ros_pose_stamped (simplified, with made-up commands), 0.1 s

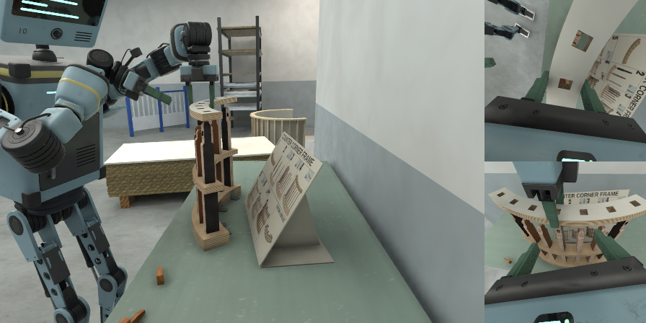R 476 19 397, 77 41 -49, 53 -84 13, 100. L 560 83 375, -1 1 -100, 96 27 0, 56. Base. Camera 1023 -813 471, -33 90 -27, 94 34 -2
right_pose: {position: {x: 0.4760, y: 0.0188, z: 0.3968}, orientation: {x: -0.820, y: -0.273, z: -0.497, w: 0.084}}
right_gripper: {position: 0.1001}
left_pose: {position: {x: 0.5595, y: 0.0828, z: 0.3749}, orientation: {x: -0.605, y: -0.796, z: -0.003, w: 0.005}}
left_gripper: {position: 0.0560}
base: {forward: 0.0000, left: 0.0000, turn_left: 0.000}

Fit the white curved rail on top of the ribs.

right_pose: {position: {x: 0.4758, y: 0.0188, z: 0.3970}, orientation: {x: -0.819, y: -0.273, z: -0.497, w: 0.084}}
left_pose: {position: {x: 0.5581, y: 0.0825, z: 0.3729}, orientation: {x: -0.605, y: -0.796, z: -0.003, w: 0.005}}
left_gripper: {position: 0.0461}
base: {forward: 0.0002, left: 0.0002, turn_left: 0.000}
